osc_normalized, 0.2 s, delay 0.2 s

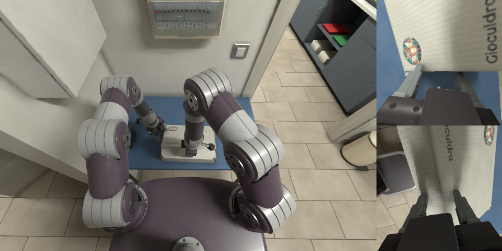R 344 -8 153, 18 6 -98, 98 -4 18, 57. L 460 150 101, 0 -25 -97, -92 39 -10, 67. Base. Head 0 58. Camera 12 1 915, 53 0 -85, 0 -100 0

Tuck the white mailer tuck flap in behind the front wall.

[0.003, -0.003, -0.016, 0.000, 0.000, 0.000, -0.21, 0.000, 0.000, 0.000, 0.000, 0.000, 0.000, -0.42, 0.000, 0.000, 0.000, 0.000, 0.000]
